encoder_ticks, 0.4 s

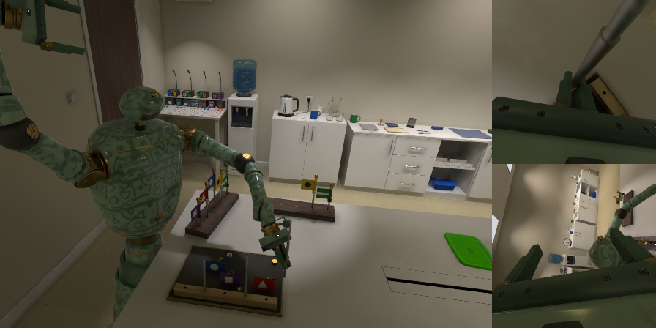R joints 153 42 -35 62 -94 126 -154, 208 -246 894, 25 95 -21, 46 -31 -84, 110. L joints 84 20 -95 63 62 -43 -124, 723 101 135, 67 -22 -70, -31 -95 0, 9. Torso joints 310. Base. Camera 1088 -682 901, -53 75 -40, 81 59 3
3788,2525,1648,2752,976,3486,293,110,3002,2275,964,2761,2755,1560,641,9,310,0,0,2048

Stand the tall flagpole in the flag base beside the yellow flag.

3789,2525,1648,2751,976,3486,292,110,2994,2341,989,2764,2691,1462,829,0,310,0,0,2048
